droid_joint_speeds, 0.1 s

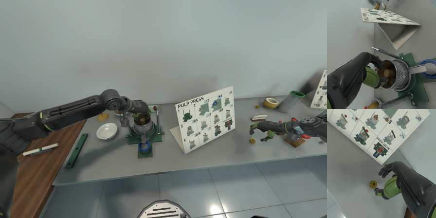R joints 77 83 -107 63 143 -44 -73, 423 -595 66, 0 0 -100, 90 43 0, 42, tips 15 18 124, 24 75 125, 6 75 126, -10 40 66, -21 39 60. L joints 80 41 -85 103 71 -51 -8, 526 76 176, 27 10 -96, -37 93 -1, 29, tips 15 -25 125, 24 -69 125, 6 -69 125, -10 -42 60, -22 -41 53. Torso joints 450. Base. Camera 106 -9 625, 73 -6 -68, -8 -100 0

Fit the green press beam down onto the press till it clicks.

[0.00, 0.00, 0.00, 0.00, 0.00, 0.00, 0.00, 0.56, 0.000, 0.000, 0.000, 0.000, 0.000, 0.000, 0.000, 0.000, 0.000, 0.000, 0.000, 0.000, 0.000, 0.000, 0.000, 0.04, 0.00, 0.03, 0.01, 0.04, -0.05, 0.00, 0.70, 0.000, 0.000, 0.000, 0.000, 0.000, 0.000, 0.000, 0.000, 0.000, 0.000, 0.000, 0.000, 0.000, 0.000, 0.000, 0.000, 0.000, 0.000, 0.00]
